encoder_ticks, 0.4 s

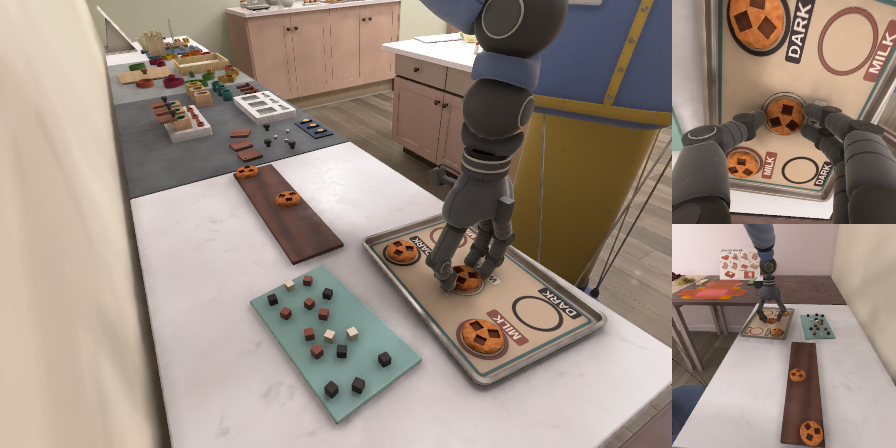R joints 104 19 -116 105 -65 7 11, 708 -3 807, 0 1 -100, -96 28 1, 47, tips 0 -36 177, 15 34 178, -15 34 178. Torso joints 618. Camera 1164 145 1219, -60 -55 -58, -66 75 -5
3228,2262,726,3247,1303,2126,2177,47,0,-36,177,15,34,178,-15,34,178,618

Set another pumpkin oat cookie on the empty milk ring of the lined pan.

3233,2264,729,3250,1299,2130,2178,51,0,-37,176,15,36,178,-15,36,178,618
